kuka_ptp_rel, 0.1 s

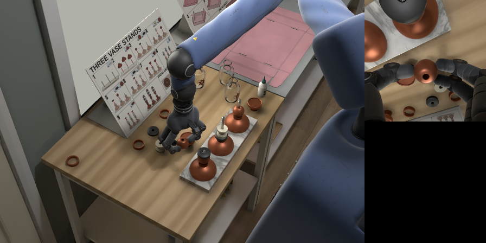R joints 96 27 -113 116 -69 -4 99, 631 -66 78, 0 0 -100, 20 98 0, 33, tips 0 -29 158, 15 27 160, -15 26 160. Torso joints 772. Base. Camera -179 660 1399, 50 -45 -74, -66 -75 1

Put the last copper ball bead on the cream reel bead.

PTP_REL {A1 1.94, A2 1.64, A3 0.40, A4 1.68, A5 -0.76, A6 1.56, A7 0.03}
GRIP(18.2)
SET_torso({t1 -1.7})
